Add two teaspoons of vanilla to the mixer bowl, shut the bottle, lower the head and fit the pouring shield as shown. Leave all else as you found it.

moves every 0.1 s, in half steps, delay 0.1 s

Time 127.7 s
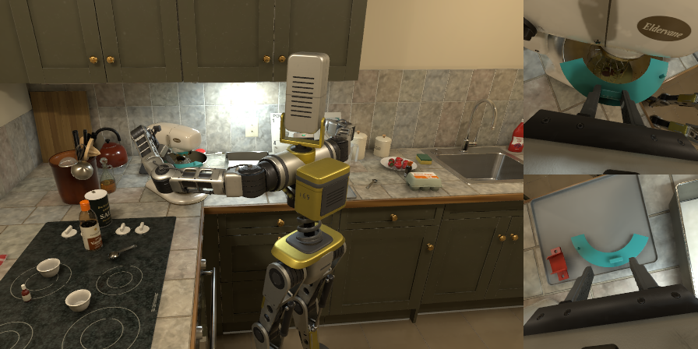C525 R555686697503590456400500492064e598639664 L399664622531578554587500450035e419639533

hold
hold
R493504512500498500500 L500500500500500500520
R485508522500494500500
R482510527500494500500
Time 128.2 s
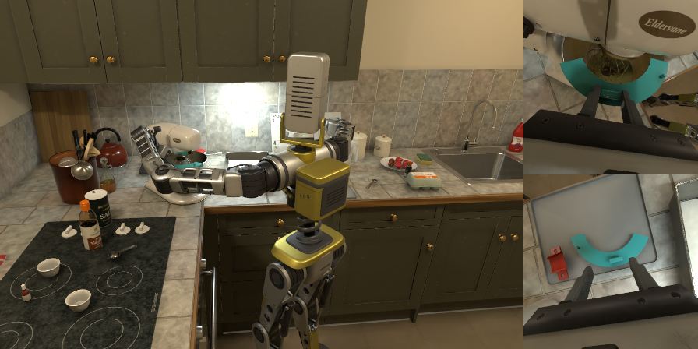C525 R554687698504590456400499490064e595639666 L399664622531578554587500450049e419639533

R484508527502494500500
R490504517
L499496496
L496488491
L492480484
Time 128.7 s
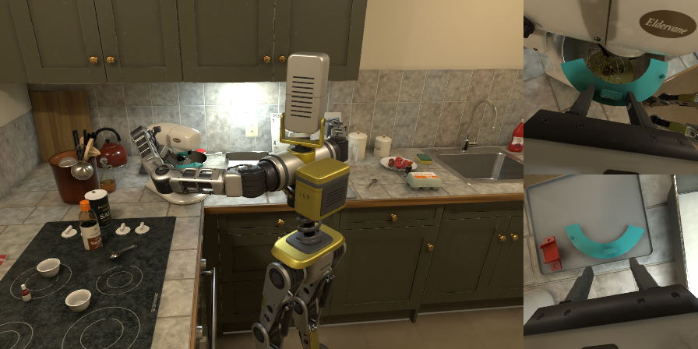C525 R552688703505590457401500487064e589639667 L399664622531578554587500450055e419639533

L485478473
L480478462
L479484460
L483494467
L489500482
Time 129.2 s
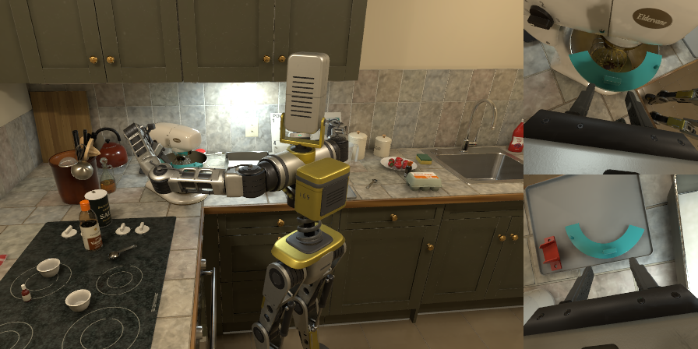C525 R552688703505590457401500487064e589639667 L395659614531578555587500451055e418637529

hold
L500500498
hold
R501502498
R502514493
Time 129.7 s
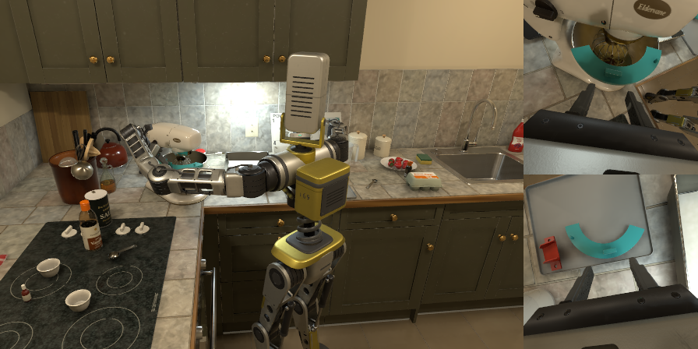C525 R552688703505590457401500487064e589639667 L393659612531578554587500450055e418637527

R503528487
R504550476500502498500
R506564467
R505562470498502500500
R504550476
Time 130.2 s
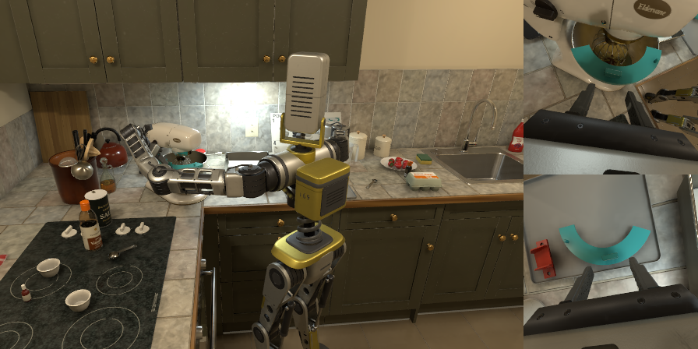C525 R553700697506590456401501488064e595644665 L393659612531578554587500450055e418637527

R503536481
R503526487
R502518491
R501512496
R500506498
